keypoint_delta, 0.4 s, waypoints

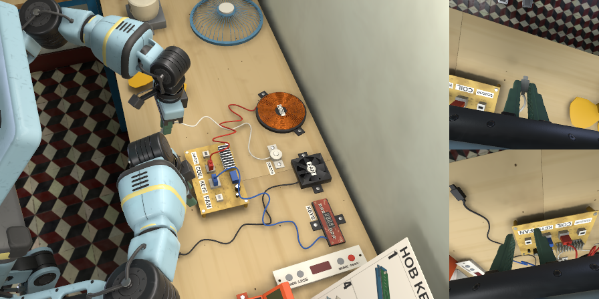R -84 1052 602, 30 95 10, -31 -1 95, 33. L -149 1054 799, -14 99 -5, -32 0 95, 13. Camera 1139, 0 82 57, 100 0 0

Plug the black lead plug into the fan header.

R538496457400510464395511463 L481489458601494517592494541
